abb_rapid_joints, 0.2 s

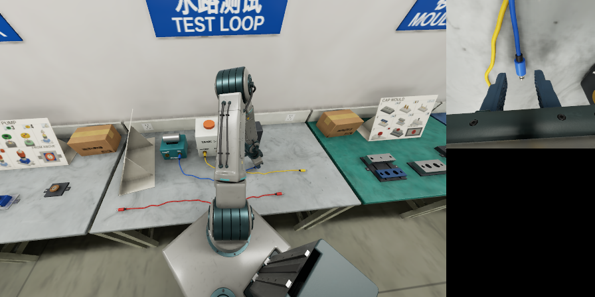R joints 42 46 -20 127 44 -3 13, 226 -401 45, -13 -31 -94, 93 -38 0, 36. Torso joints 598. Base. Head -42 50. Camera -19 98 805, 48 -43 -77, -67 -74 0
MoveAbsJ [41.7,46.3,-20.2,127.0,44.5,-3.2,13.1], vmax, fine, tool0;
g_MoveTo 36.5;
Set_torso [597.8];
Set_base [0.0,0.0,0.0];
Set_head [-42.0,49.9];

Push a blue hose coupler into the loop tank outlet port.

MoveAbsJ [44.9,48.3,-16.1,126.6,43.8,-6.8,13.7], vmax, fine, tool0;
Set_base [0.1,0.0,0.0];
Set_head [-41.8,49.9];
